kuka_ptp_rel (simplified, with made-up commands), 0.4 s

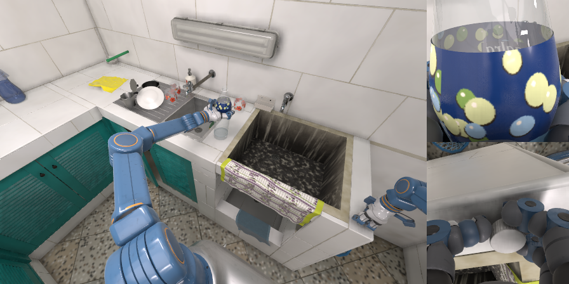R joints 33 63 26 64 -47 59 -161, 572 -349 885, -2 5 -100, -97 25 3, 15, tips 0 -17 105, 18 12 106, -23 28 110. L joints -117 -72 -118 74 54 22 -52, 699 363 1063, 92 -40 -3, -40 -92 -1, 69, tips 0 47 116, 16 -45 117, -15 -45 117. Torso joints 245. Camera 49 41 1580, 59 35 -73, 52 -86 0

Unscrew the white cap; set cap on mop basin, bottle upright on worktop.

R: PTP_REL {A1 -0.01, A2 0.09, A3 0.01, A4 -0.16, A5 0.01, A6 0.07, A7 -0.07}
R: GRIP(59.5)
R: SET_thumb({thumb_x 0.0, thumb_y -25.5, thumb_z 3.1})
R: SET_index({index_x -2.1, index_y 26.9, index_z 3.4})
R: SET_middle({middle_x 4.8, middle_y 19.0, middle_z 5.2})
L: PTP_REL {A1 -0.09, A2 -0.01, A3 -0.06, A4 -0.11, A5 -0.02, A6 0.02, A7 0.05}
L: GRIP(101.8)
L: SET_thumb({thumb_x 0.0, thumb_y 19.7, thumb_z -1.5})
L: SET_index({index_x -1.0, index_y -20.5, index_z -1.4})
L: SET_middle({middle_x -1.0, middle_y -19.9, middle_z -1.4})
